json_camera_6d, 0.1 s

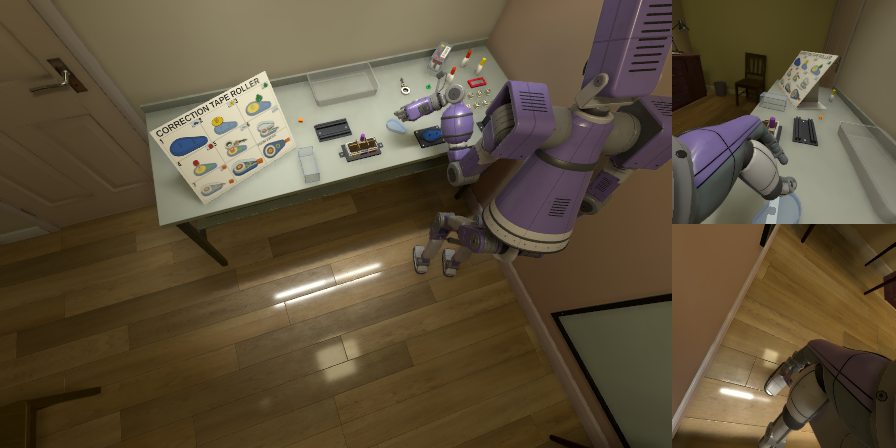R 898 35 1663, -20 -14 97, -8 99 13, 96, tips 15 -12 123, 21 106 124, 4 106 125, -13 107 122. L 260 -462 1280, -47 -18 86, 76 -59 28, 11, tips 15 -29 124, 15 -65 126, 7 -44 74, -10 -40 66. Base. Camera 1917, 5 -37 -93
{"right": {"position": [0.898, 0.035, 1.663], "rotation": [0.976, 0.051, 0.210, -0.079, 0.989, 0.127], "gripper": 0.096, "thumb": [0.015, -0.012, 0.123], "index": [0.021, 0.106, 0.124], "middle": [0.004, 0.106, 0.125], "ring": [-0.013, 0.107, 0.122]}, "left": {"position": [0.260, -0.462, 1.280], "rotation": [-0.459, -0.785, -0.415, 0.756, -0.591, 0.282], "gripper": 0.011, "thumb": [0.015, -0.029, 0.124], "index": [0.015, -0.065, 0.126], "middle": [0.007, -0.044, 0.074], "ring": [-0.010, -0.040, 0.066]}, "base": [0.000, 0.000, 0.000]}

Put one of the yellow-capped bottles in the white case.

{"right": {"position": [0.898, 0.034, 1.663], "rotation": [0.976, 0.051, 0.210, -0.079, 0.989, 0.127], "gripper": 0.096, "thumb": [0.015, -0.012, 0.123], "index": [0.021, 0.106, 0.124], "middle": [0.004, 0.106, 0.125], "ring": [-0.013, 0.107, 0.122]}, "left": {"position": [0.315, -0.497, 1.296], "rotation": [-0.389, -0.835, -0.390, 0.829, -0.501, 0.246], "gripper": 0.011, "thumb": [0.015, -0.029, 0.124], "index": [0.015, -0.065, 0.126], "middle": [0.006, -0.043, 0.074], "ring": [-0.010, -0.040, 0.065]}, "base": [0.000, 0.000, 0.000]}
